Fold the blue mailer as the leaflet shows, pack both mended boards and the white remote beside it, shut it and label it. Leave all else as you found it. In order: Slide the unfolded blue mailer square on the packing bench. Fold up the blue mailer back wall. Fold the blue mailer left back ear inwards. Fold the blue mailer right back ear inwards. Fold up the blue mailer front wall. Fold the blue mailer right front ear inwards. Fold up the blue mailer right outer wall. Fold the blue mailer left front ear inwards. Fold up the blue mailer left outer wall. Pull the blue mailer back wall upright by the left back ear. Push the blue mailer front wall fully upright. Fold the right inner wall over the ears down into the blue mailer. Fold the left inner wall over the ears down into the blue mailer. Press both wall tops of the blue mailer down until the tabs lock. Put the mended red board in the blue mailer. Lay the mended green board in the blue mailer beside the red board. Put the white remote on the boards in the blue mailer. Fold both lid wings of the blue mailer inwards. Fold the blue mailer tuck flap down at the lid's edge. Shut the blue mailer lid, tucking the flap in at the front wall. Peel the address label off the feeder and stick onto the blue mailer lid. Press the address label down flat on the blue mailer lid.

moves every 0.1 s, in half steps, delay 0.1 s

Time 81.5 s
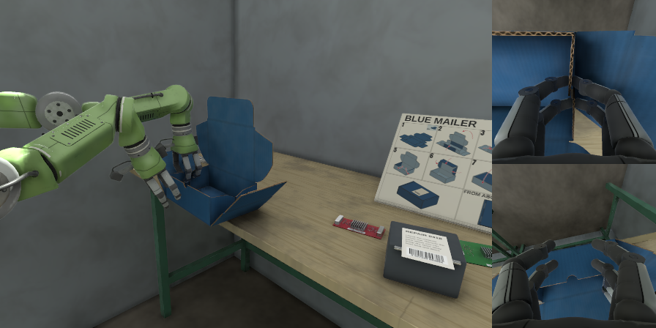C516 R447574434524591535441485579055t518464646i518535646m482537646r482465647e405534342 L453577479507600506436500577000t519501642i518487644m482493638r482507638e383520436

R594472402467492520500
R594472401467492520500
R594474401470492519500
R594478401473492516500
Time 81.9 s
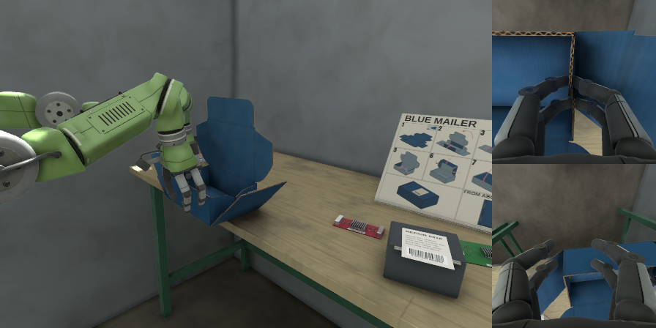C516 R466568413509598515438494578055t518464646i518535646m482536646r482465647e412527346 L453577479507600506436500577000t519501642i518487644m482493638r482507638e383520436

R598482402479494511500
R599486405485496507500
R601492405495498502500
R602498410501498498500
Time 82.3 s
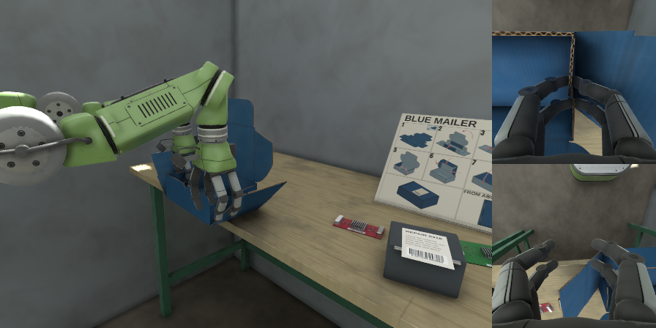C516 R486565393501600504435498576055t518464646i518535646m482536646r482465647e423521349 L453577479507600506436500577000t519501642i518487644m482493638r482507638e382520435

R597502423504500495500
R590502446503500491500
R581502487503502486500
R574500525500502483500
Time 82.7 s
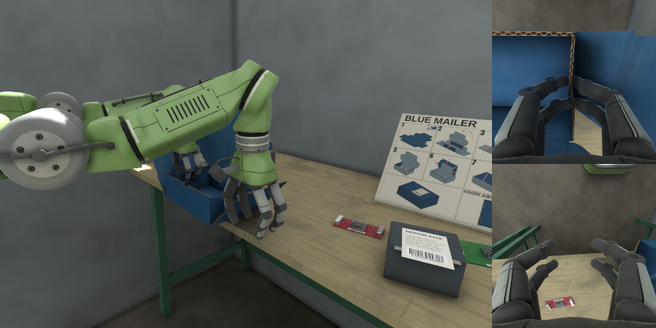C516 R506565380504600507434497575055t518464646i518535646m482536646r482465647e433521347 L453577479507600506436500577000t519501642i518487644m482494638r482507639e382520435

R568500553499502480500 L496512499497500501500
R562502568499502478500
R560502573499502478500
R558502573499502478500
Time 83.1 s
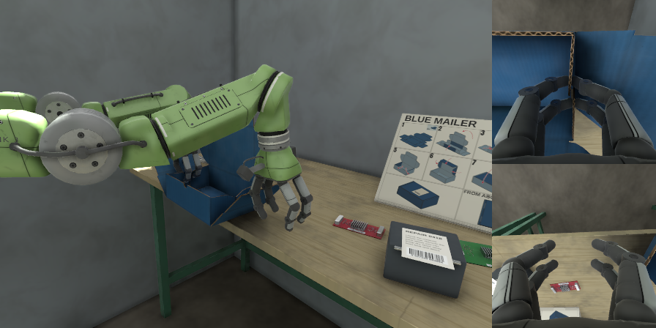C516 R520566390516598506435506576055t518464646i518535646m482536646r482465647e442521352 L453577479508600506436500577000t519501642i518487644m482493638r482507638e382520436

R551502564501502481500
R541500551502502484500
R525500531
R510498514500500494500
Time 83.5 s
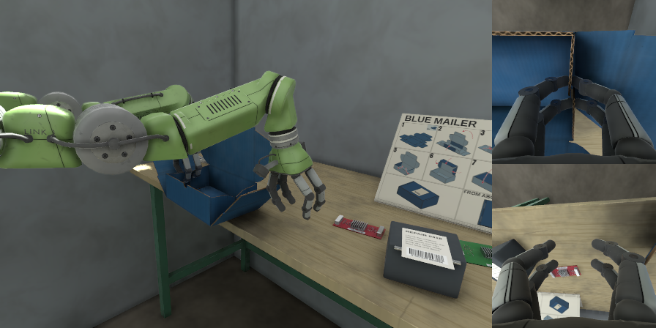C516 R530566402527596506437513577055t518464646i518535646m482536646r482465647e448520359 L453577479507600506436500577000t519501642i518487644m482493638r482507638e382520435

hold
hold
R498500499
hold
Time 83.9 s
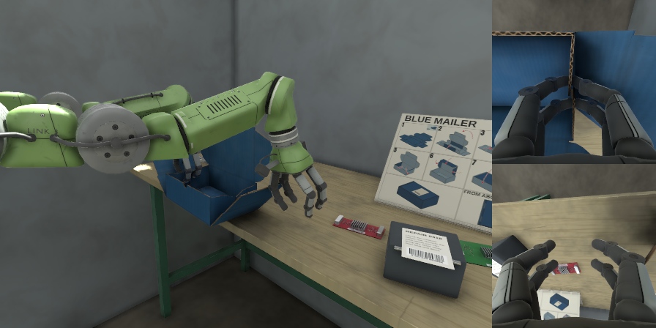C516 R531566403528596506438514577055t518464646i518535646m482536646r482465647e448520360 L453577479508600506436500577000t519501642i518487644m482493638r482507638e382520435

R494494504498502499500
R484480513497502497500
R475468523494502493500
R471462528492504493500
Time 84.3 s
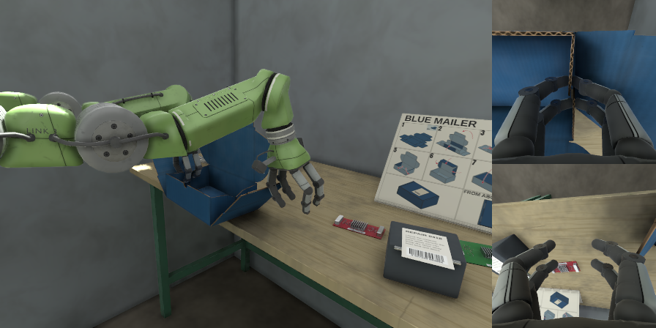C516 R529564404530595504439516577055t518464646i518535646m482536646r482465647e447520361 L453577479507600506436500577000t519501642i518487644m482493638r482507638e382520436

R470462529492504493500
R469464531490504492500
R469466531489502494500
R467468532491502495500
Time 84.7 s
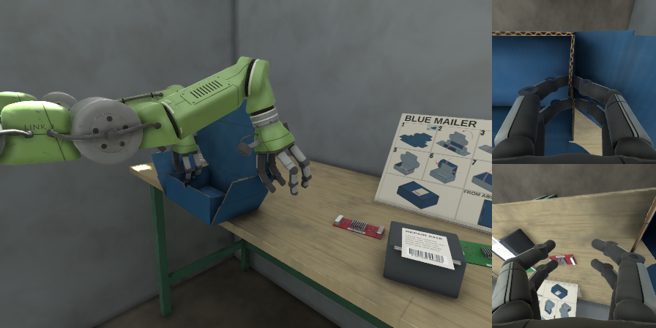C516 R523556410536593497442524578054t518464646i518535646m482536646r482465647e443518365 L453577479507600506436500577000t519501642i518487644m482493638r482507638e382520436

R466472534493502495500i500501501
R465476536495502496500
R463480542497502497500i500505501
R459488549i500511501
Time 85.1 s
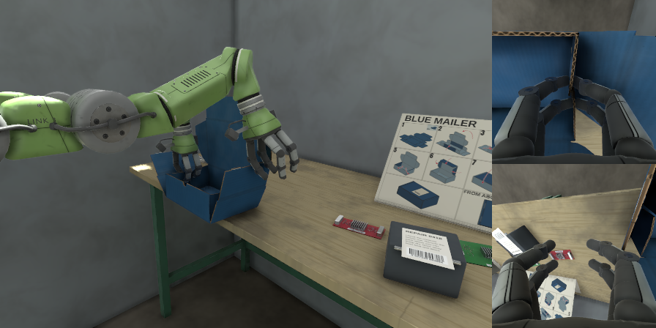C516 R518549416539592493444529578045t518464646i518526646m482531646r482465647e440515369 L453577479507600506436500577000t519501642i518487644m482494638r482507639e382520436

R455494552i500515501m500507501 L499514497
R452502555i500520501m500510501
R452508555501496503500i500525501m500514501
R452516555502496505500i500529500m500517501
